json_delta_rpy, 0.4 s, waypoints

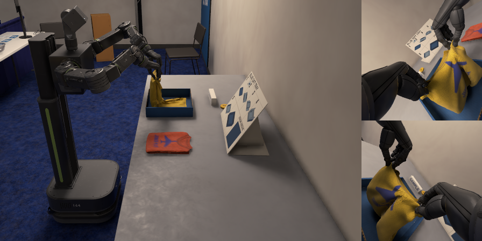R 525 -101 214, 19 9 -98, 88 42 21, 1, tips 14 34 104, 19 48 106, 4 46 106, -11 38 102, -23 41 92. L 524 40 214, 19 -9 -98, -89 40 -21, 0, tips 12 -31 104, 19 -43 106, 4 -43 107, -11 -38 102, -23 -40 92. Base. Camera 634 -1758 808, 2 89 -46, 100 -2 1

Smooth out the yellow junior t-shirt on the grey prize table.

{"right": {"position": {"x": -21.4, "y": 0.0, "z": -18.7}, "rotation": {"roll": -1.0, "pitch": 1.7, "yaw": 0.0}, "grip": 0.00, "thumb": {"thumb_x": 4.2, "thumb_y": 35.9, "thumb_z": -22.3}, "index": {"index_x": -2.7, "index_y": -24.3, "index_z": -12.4}, "middle": {"middle_x": 0.0, "middle_y": -12.1, "middle_z": -7.2}, "ring": {"ring_x": 0.0, "ring_y": 0.9, "ring_z": 0.0}, "little": {"little_x": -0.1, "little_y": -0.1, "little_z": 0.0}}, "left": {"position": {"x": -21.3, "y": -0.2, "z": -19.1}, "rotation": {"roll": 0.7, "pitch": 1.6, "yaw": 0.1}, "thumb": {"thumb_x": 5.7, "thumb_y": -36.9, "thumb_z": -22.5}, "index": {"index_x": -4.5, "index_y": 24.8, "index_z": -13.6}, "middle": {"middle_x": 0.2, "middle_y": 13.4, "middle_z": -7.9}, "ring": {"ring_x": 0.0, "ring_y": 0.1, "ring_z": -0.1}, "little": {"little_x": 0.0, "little_y": -0.5, "little_z": -0.1}}, "base": {"forward": 0.0, "left": 0.1, "turn_left": 0.0}}
